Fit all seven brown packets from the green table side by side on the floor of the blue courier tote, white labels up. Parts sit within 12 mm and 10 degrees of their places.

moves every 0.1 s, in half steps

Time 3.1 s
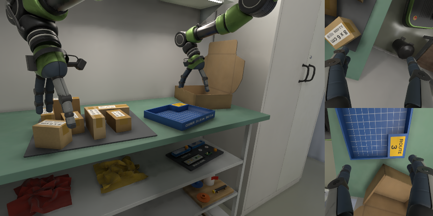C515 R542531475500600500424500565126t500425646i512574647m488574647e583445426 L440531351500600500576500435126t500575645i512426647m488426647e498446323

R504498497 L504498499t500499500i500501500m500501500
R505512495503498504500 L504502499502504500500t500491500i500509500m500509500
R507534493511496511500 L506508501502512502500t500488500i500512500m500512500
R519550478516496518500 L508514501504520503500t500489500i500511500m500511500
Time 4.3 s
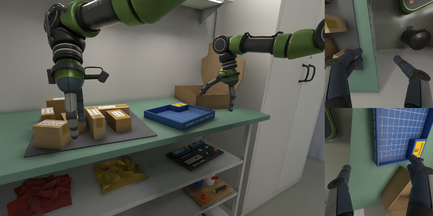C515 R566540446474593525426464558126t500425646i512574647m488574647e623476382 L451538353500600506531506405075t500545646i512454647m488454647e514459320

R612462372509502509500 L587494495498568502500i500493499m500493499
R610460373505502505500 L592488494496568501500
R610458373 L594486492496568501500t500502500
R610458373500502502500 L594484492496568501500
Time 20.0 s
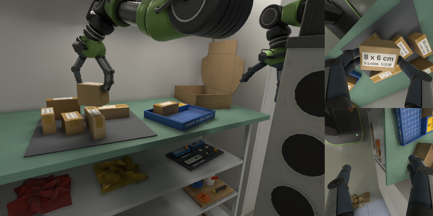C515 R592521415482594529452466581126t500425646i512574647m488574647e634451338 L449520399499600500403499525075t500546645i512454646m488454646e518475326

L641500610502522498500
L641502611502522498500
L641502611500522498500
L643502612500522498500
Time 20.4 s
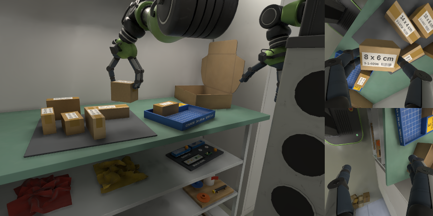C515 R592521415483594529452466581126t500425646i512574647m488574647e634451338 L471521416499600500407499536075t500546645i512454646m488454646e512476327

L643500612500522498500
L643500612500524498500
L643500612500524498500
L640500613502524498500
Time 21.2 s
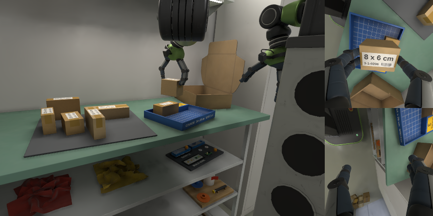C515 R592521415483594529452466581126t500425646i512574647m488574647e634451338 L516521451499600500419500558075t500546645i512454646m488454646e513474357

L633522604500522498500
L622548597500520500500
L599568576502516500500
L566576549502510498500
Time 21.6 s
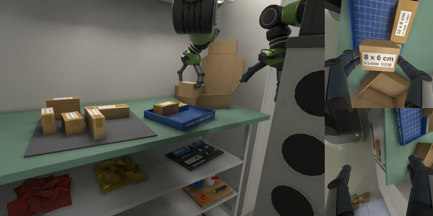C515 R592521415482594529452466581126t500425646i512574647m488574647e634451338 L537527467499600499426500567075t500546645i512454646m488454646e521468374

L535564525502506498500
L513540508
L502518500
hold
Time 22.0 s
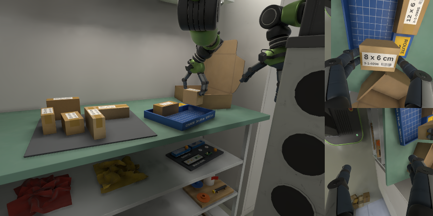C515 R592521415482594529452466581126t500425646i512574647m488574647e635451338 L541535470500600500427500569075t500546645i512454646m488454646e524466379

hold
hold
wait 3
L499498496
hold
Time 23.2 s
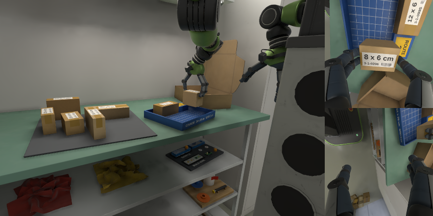C515 R592521415482594529452466581126t500425646i512574647m488574647e634451338 L541538470500600500427500569075t500546645i512454646m488454646e524466378

L498542498
L500540502
L499536504
L499528506
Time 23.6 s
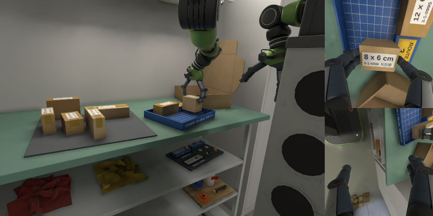C515 R592521415482594529452466581126t500425646i512574647m488574647e634451338 L541544470500600499428500569075t500546645i512454646m488454646e524465381

L499520504
L498512502
hold
hold
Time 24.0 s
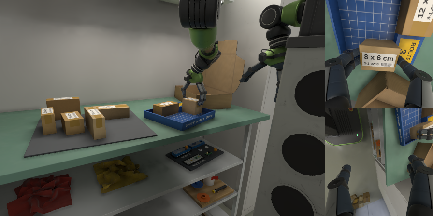C515 R592521415482594529452466581126t500425646i512574647m488574647e634451338 L541547471500600499428500569075t500546645i512454646m488454646e525464383

hold
L500498498
hold
L500500498t500497500i500503500m500503500
Lt500501500i500500501m500500501
Lt500502500i500498500m500498500
Lt500503500i500497500m500497500
L498488498t500503500i500496500m500496500
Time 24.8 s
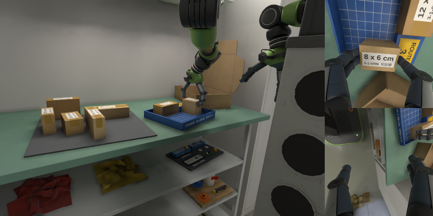C515 R592521415482594529452466581126t500425646i512574647m488574647e634451338 L541547471500600499428500569079t500549645i512452647m488452647e525463383

L499472496t500505500i500495500m500495500
L487452488500494500500i500497500m500497500
L467432473500486500500
L438430453500476500500t500501500
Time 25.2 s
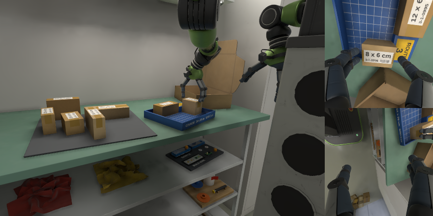C515 R592521415482594529452466581126t500425646i512574647m488574647e634451338 L539541470500600499426500567088t500553645i512448647m488448647e523466379

L406438431500464500500
L383458412500456500500
L370476402500450500500
L364488399500448502500
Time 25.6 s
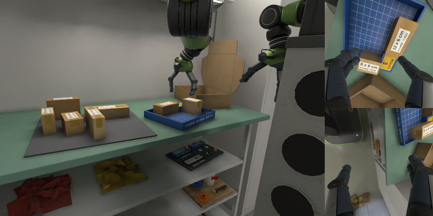C515 R592521415482594529452466581126t500425646i512574647m488574647e634451338 L523533459500600500413500550088t500553645i512448647m488448647e516472366

L362496399500446502500
L362498399500446502500
L362500399500446500500
L364500397500448500500
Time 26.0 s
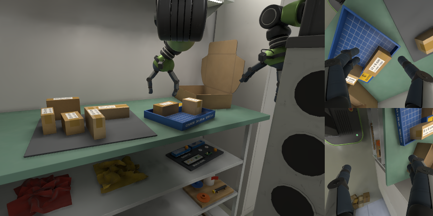C515 R592521415482594529452466581126t500425646i512574647m488574647e634451338 L500533443500600500402500522088t500553645i512448647m488448647e510475353

L364500397500448502500
L364500397498448502500
L364500399498446502500
L364500399500446502500
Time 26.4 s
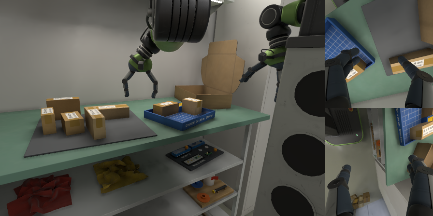C515 R592521415482594529452466581126t500425646i512574647m488574647e634451338 L478533427501600500400501493088t500553645i512448647m488448647e508476343

L364500401500446502500
L366502401500448502500
L368506404500448502500
L384512414500454502500
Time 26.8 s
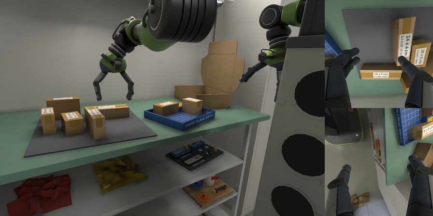C515 R592521415482594529452466581126t500425646i512574647m488574647e634451338 L456533412500600501407501464088t500553645i512448647m488448647e508476339

L408518431498464502500
L438518453498476502500
L465512475
hold
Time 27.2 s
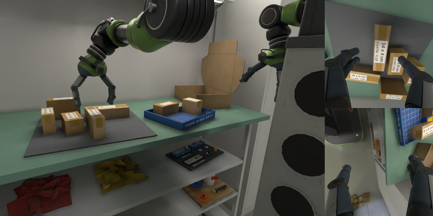C515 R592521415482594529452466581126t500425646i512574647m488574647e634451338 L444536403500600500414500449088t500553645i512448647m488448647e507476340

hold
hold
L500500500500500500500
Lt500496500i500504500m500504500
L500502500t500488500i500511500m500511500
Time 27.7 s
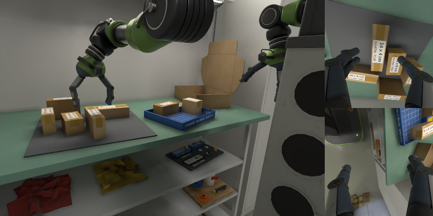C515 R592521415482594529452466581126t500425646i512574647m488574647e634451338 L443536402500600500414500448084t500552645i512450647m488450647e507476340

L500502500t500488500i500512500m500512500
L500506502t500488500i500512500m500512500
L500506502t500489500i500512500m500512500
L500510502t500497500i500502500m500502500
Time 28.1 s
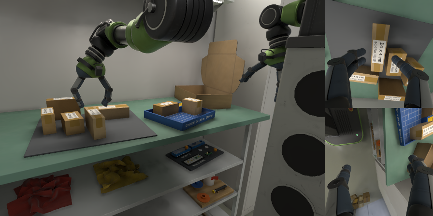C515 R592521415482594529452466581126t500425646i512574647m488574647e634451338 L443537403500600500414500448055t500537646i512464647m488464647e507476340

L500510502t500498500i500502500m500502500
L500514502t500498500i500502500m500502500
L500514502t500494499i500505499m500505499
L500516500t500499500i500501500m500501500
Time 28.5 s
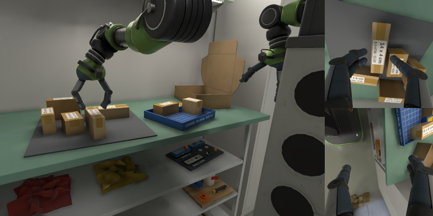C515 R592521415482594529452466581126t500425646i512574647m488574647e634451338 L443539403500600500414500449049t500534645i512467646m488467646e506476341

L500516500t500496499i500504499m500504499
L502518498t500500501i500500501m500500501
L502518498t500496500i500503500m500503500
L502516500t500500501i500500501m500500501
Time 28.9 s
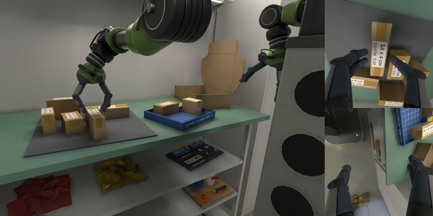C515 R592521415482594529452466581126t500425646i512574647m488574647e634451338 L443542403500600500414500449046t500532645i512468647m488468647e506476341

L500514500
L500512500t500502500
L500510498
L500510498i500500499m500500499
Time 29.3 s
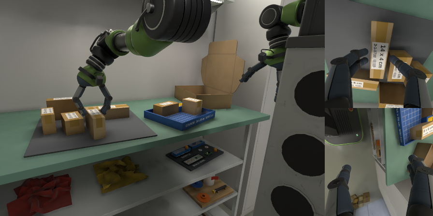C515 R592521415482594529452466581126t500425646i512574647m488574647e634451338 L443544403500600500414500448048t500533646i512468647m488468647e506476341

L500510498
L500508500
L500508500
L500506500
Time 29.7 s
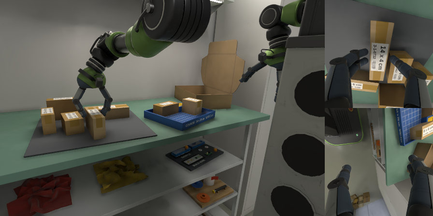C515 R592521415482594529452466581126t500425646i512574647m488574647e634451338 L443545403500600500414500449048t500533646i512468646m488468646e506476342

L502506500
hold
hold
L500500498
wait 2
Lt500495500i500504500m500505500
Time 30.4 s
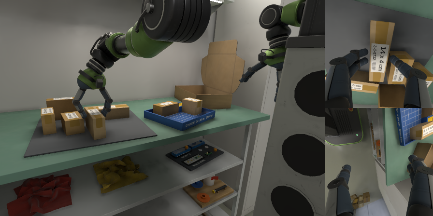C515 R592521415482594529452466581126t500425646i512574647m488574647e634451338 L443546403500600500414500449048t500533646i512468646m488468646e506476342

hold
Lt500495500i500505500
Lt500495500i500504500m500504500
Lt500495500i500504500m500504500
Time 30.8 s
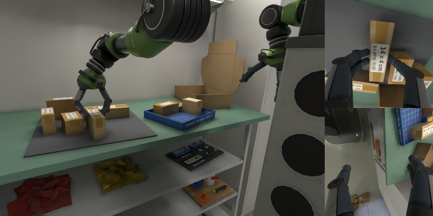C515 R592521415482594529452466581126t500425646i512574647m488574647e634451338 L443546403500600500414500448038t500528646i512473646m488473646e506476342

Lt500495500i500504500m500501500
Lt500498499i500501500m500501500
Lt500495498i500503499m500504499
Lt500494498i500504499m500505499
Lt500493498i500505499m500506499
hold
Li500505499
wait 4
L502500500
hold
hold
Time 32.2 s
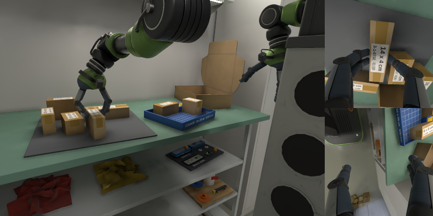C515 R592521415482594529452466581126t500425646i512574647m488574647e634451338 L443546403500600500414500449035t500525645i512474646m488474647e506476342

hold
L502484500
L502464500
L506432503500502500500
L515408510500508500500
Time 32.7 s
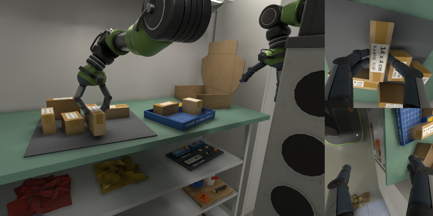C515 R592521415483594529452466581126t500425646i512574647m488574647e634451338 L443542403500600500414500449035t500525645i512474646m488474647e506476341

L539392525500518500500
L565392545500532500500
L593410563500546500500
L613436578500556498500
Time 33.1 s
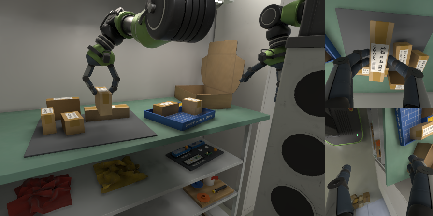C515 R592521415483594529452466581126t500425646i512574647m488574647e634451338 L452525409499600500408500462035t500525645i512474646m488474647e508476339

L626464585500560498500
L631484590500564498500
L633494592500566498500
L635498593500566498500
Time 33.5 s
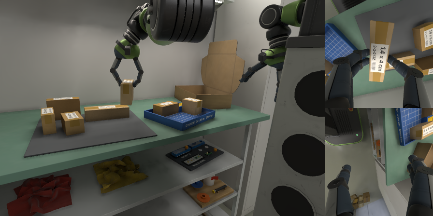C515 R592521415483594529452466581126t500425646i512574647m488574647e634451338 L472521423500600500400500495035t500525645i512474646m488474647e508476340

L635500593500566498500
L635500593500566498500
L635502595501566496500
L635502595501566496500
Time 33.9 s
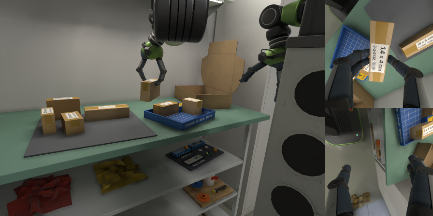C515 R592521415483594529452466581126t500425646i512574647m488574647e634451338 L494521438500600499405500531035t500525645i512474646m488474647e509476347

L631504592501564496500
L624508585502560498500
L602514570502550498500
L578518551502538498500
